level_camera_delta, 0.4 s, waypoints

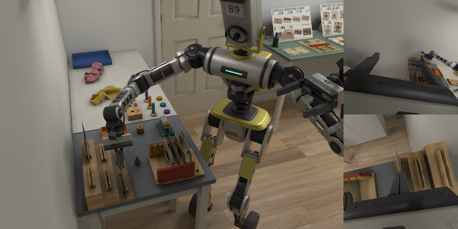R -200 802 844, 15 87 -48, -95 0 -30, 1. L 342 420 696, -93 23 -29, -30 -1 95, 110. Base. Camera 919, 0 55 83, 100 0 0

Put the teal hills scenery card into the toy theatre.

R503474502500500500499
